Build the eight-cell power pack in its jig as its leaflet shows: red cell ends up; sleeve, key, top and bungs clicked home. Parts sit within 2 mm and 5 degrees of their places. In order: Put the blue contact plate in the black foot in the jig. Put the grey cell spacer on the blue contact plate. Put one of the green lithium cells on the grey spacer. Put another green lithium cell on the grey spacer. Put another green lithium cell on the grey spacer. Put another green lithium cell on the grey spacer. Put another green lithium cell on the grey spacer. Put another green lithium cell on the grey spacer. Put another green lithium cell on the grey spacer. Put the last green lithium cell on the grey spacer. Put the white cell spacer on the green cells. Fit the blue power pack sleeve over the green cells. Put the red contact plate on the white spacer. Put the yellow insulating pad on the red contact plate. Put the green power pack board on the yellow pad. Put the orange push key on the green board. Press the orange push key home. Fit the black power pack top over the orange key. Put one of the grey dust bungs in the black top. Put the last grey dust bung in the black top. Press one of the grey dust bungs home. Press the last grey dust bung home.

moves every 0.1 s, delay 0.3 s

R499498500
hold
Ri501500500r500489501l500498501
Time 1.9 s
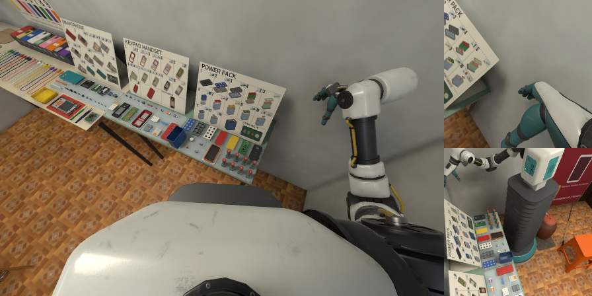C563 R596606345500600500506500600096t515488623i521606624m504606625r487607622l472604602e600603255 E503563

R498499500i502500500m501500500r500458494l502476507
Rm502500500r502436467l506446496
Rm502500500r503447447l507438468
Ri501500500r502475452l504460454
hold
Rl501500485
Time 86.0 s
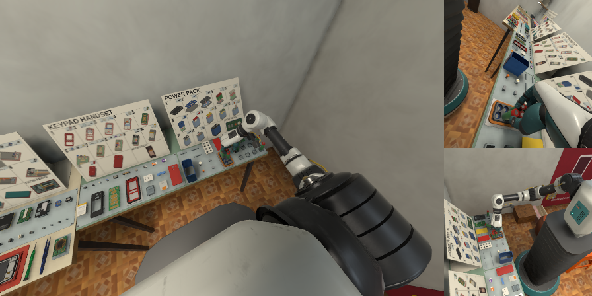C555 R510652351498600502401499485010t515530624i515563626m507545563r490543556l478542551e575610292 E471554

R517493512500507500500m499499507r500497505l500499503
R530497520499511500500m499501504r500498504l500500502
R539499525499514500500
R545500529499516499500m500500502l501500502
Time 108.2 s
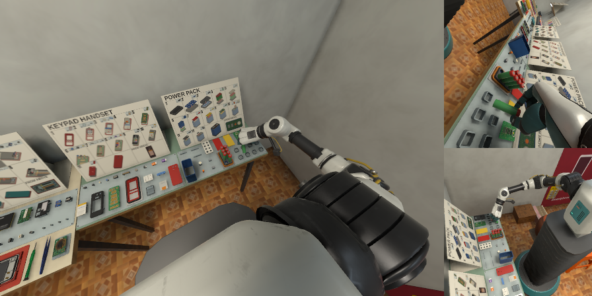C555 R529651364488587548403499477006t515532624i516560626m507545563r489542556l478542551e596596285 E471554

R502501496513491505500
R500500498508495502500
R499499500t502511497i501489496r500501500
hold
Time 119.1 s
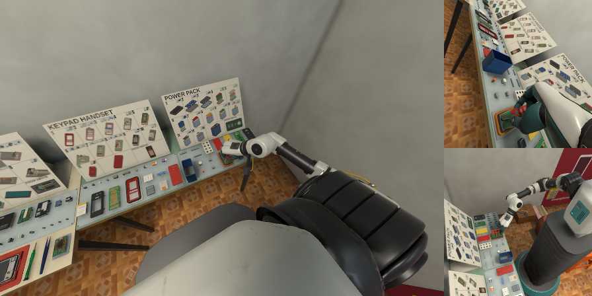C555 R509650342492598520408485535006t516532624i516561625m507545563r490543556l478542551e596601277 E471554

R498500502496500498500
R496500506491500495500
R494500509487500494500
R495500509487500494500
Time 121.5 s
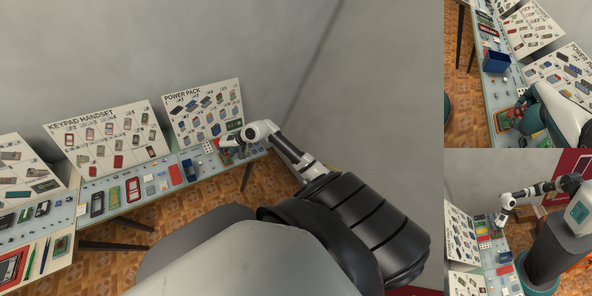C555 R507647345501600502407500537011t515529625i516565626m507543571r490541563l479539557e586606284 E471554

Rm500500502r500500502
Rt500499500i499502500m500500502
Rt500491502i500512502m500501513
Rt500476502i503526502m498513534
Rt500466499i507534499m497542547
Rt500468496i507529496m500554539
Ri506517496m502545519
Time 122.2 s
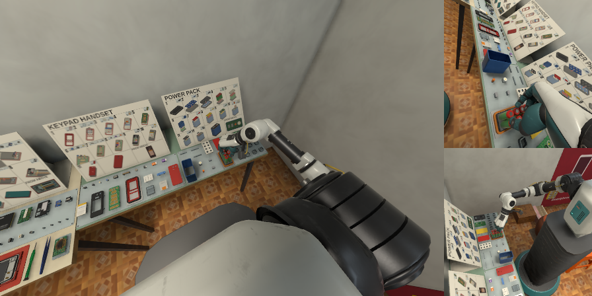C555 R507647345501600501407500537014t515527625i515568626m506543576r490541566l478539559e586606285 E471554

Rt500490498i503507498m503527503
Rm501514500
Rm500508499
hold
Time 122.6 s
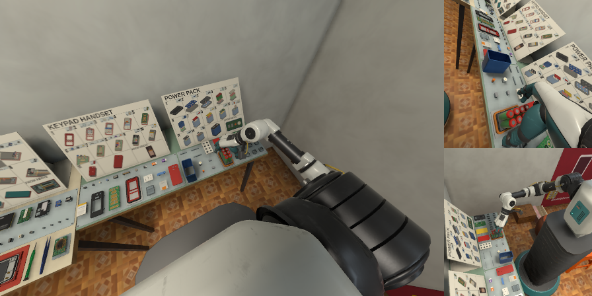C555 R507647345501600501407500537092t515491623i522604625m505593626r490541566l478539559e586606285 E471554

Rt500501501i500498501m500500499
R495499503500496500500t500512501i500484501m500488500
R488499510500491500500m500487500
R481499516499486500500t501514501i500488500m500487500
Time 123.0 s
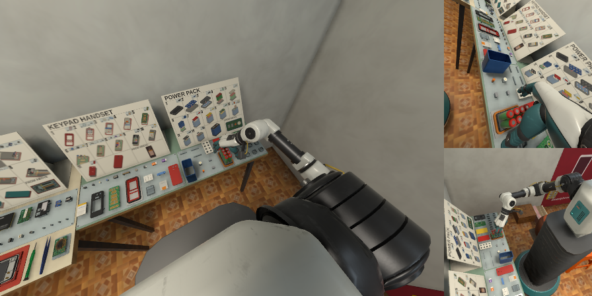C555 R507647345501600501407500537096t515487623i524606624m506606625r490541566l478539559e586606285 E471554

R477499520499483500500i500490500m500488500
R476499520500481501500t500510501i500489500m500488500
R476499521500480501500t500513499i500493501m500493501
R477499520500480501500t500514497i500520499m500517500r500500499l501500499
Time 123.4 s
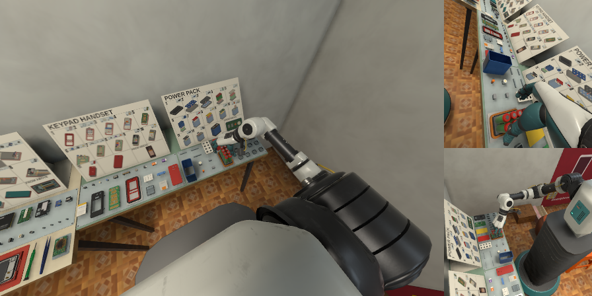C555 R504647348501600501404500527079t515498624i524590625m506594625r490541566l478539559e579610288 E471554

R476499520500481500500t500496499i500511501m500498500r500499500l501500500
R477505520500481500500t500501500i500496499
R477512520500481500500i500492499m500489499
R478521520500481500500i500493499m500495500
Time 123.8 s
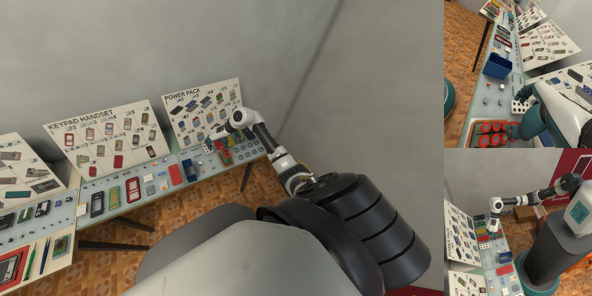C555 R495647356499600500400499501058t515513625i524586627m506587626r490541566l479539559e562613296 E471554

R478527519500482501500t500500499i500503500m500499500
R481527515500485501500t500504500i500499500m500497500r500501499l500500499
R487522510500489500500t500501500i500496500r499500500l499500500
R493514505501494500500i500497500
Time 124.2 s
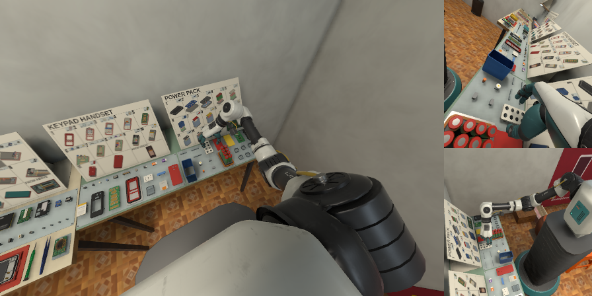C555 R487652364499600499403499476056t515514625i524586626m506583625r491540566l479539559e545610306 E471554

Rt500499500i500496500l500500501
Ri500496500
hold
Rt500503500i500500499m500498500
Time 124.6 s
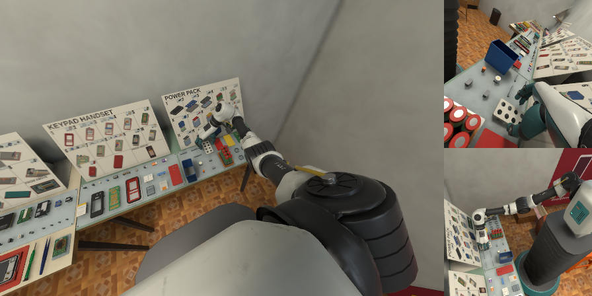C555 R481662369498600499408498460051t515515625i524584626m506580625r490540566l478539559e535603313 E471554

Rt500499500i500499500m500499500
Rt500499500i500499500
R500498498m500501500
R501498498
hold
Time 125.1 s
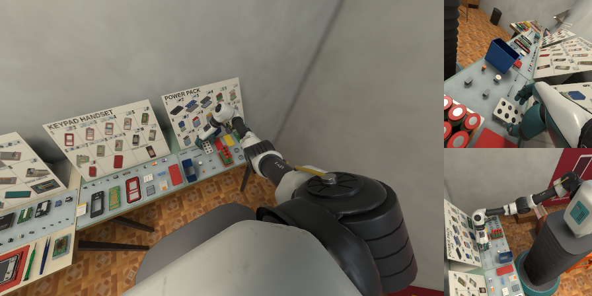C555 R481662369498600499408498460049t515516625i524581625m506579625r490540566l479539560e534603313 E471554

hold
hold
R499504498
R498509498
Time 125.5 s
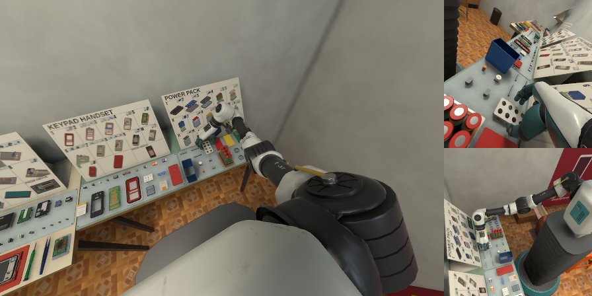C555 R481662369498600499408498460050t515514624i524579626m506580625r490540566l479539560e535604313 E471554

R498511498
R499508498
hold
R500500499
hold
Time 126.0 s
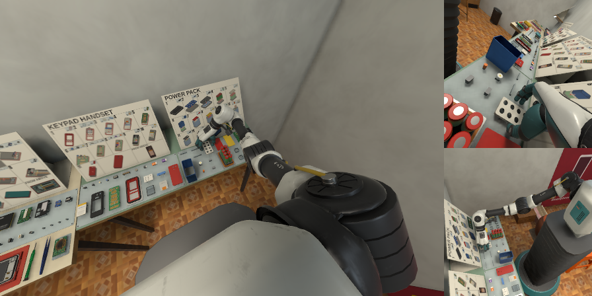C555 R481665369498600499408498460050t515514624i524579626m506580625r490540566l479539560e534603313 E471554

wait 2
Rt500505500i500495500m500495500
hold
Rt500505500i500495500m500495500
Rt500504500i500494500m500495500
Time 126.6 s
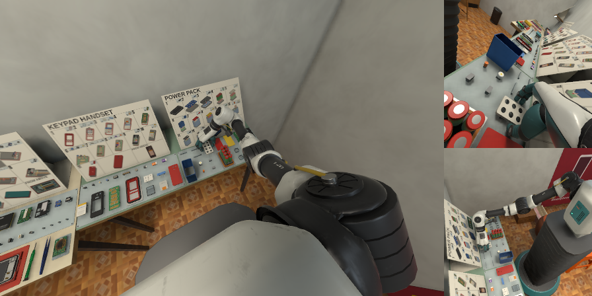C555 R481667369498600499408498460050t515514624i524579626m506580625r490540566l479539560e533603313 E471554

Rt500499500m500495500
Rt500501500i500499500m500499500
Rt500507499i500499499m500499499r500501499l500500499
Rt501513498i499498499m500498499r501500497l501500497
